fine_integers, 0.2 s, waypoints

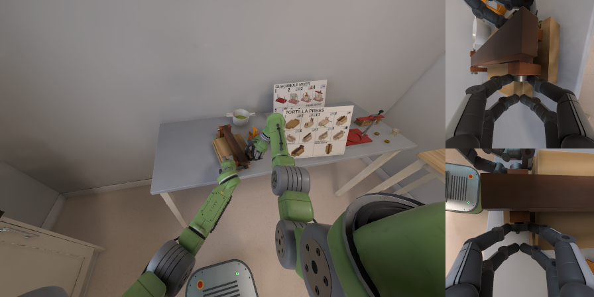R 606 -294 70, 5 32 -95, 99 12 10, 25, tips 18 -20 147, 18 20 147, -18 7 143, -18 -8 143. L 591 -163 68, 77 -22 -60, -62 -8 -78, 22, tips 18 19 147, 18 -19 147, -18 -8 144, -18 8 144. Base. Camera 112 -19 730, 66 -15 -74, -22 -98 0
60583,-29434,7008,-19344,-22126,-4186,2459,1797,-2014,14693,1842,2046,14657,-1842,693,14262,-1842,-833,14295,59085,-16256,6814,-17176,17692,-10699,2213,1811,1946,14699,1842,-1867,14705,-1842,-761,14399,-1842,757,14382,0,0,0

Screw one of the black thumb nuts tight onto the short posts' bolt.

60539,-29424,6895,-19597,-23426,-7544,2928,1797,-2415,14643,1842,2449,14608,-1842,1297,14313,-1842,-1435,14345,59126,-16279,6826,-19457,19125,-9114,2693,1811,2348,14701,1842,-2271,14708,-1842,-1412,14450,-1842,1413,14434,-1,1,4
